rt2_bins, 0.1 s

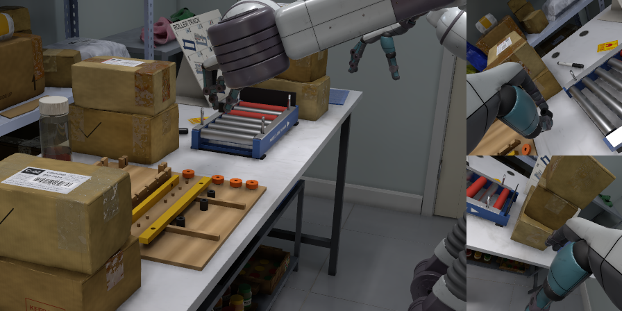R 304 -562 168, 0 0 -100, 94 -34 0, 119, tips 21 -14 152, 30 130 154, 6 130 155. L 633 -45 160, 4 -1 -100, -98 19 -4, 3, tips 22 -41 153, 24 -73 154, 9 -56 79. Base. Camera 146 1513 617, 26 -90 -34, -96 -29 3

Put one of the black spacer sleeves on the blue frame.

0 128 128 128 128 128 128 0 128 128 128 128 128 128 128 128 128 136 111 129 129 129 137 255 128 128 128 128 128 128 128 128 128 128 128 128
